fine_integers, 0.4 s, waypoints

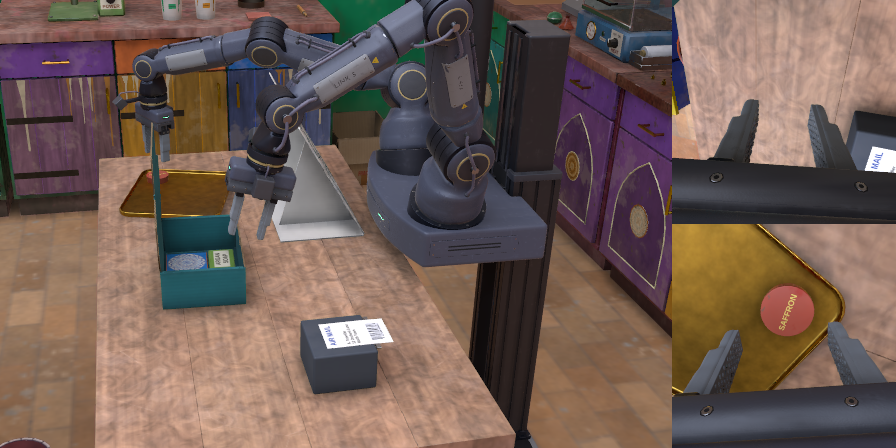R 646 -392 81, -1 1 -100, 48 -88 -1, 70. L 497 358 220, 26 0 -97, -97 -1 -26, 40. Base. Camera 634 1784 923, -18 -88 -44, -98 19 2
64603,-39222,8081,-30362,-7804,63,6961,49720,35824,22043,-20860,20743,-2712,4013,0,0,0

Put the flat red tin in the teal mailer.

64742,-39791,7104,-30390,-7874,16,6961,49728,35859,22031,-20864,20744,-2703,4013,-17,22,0
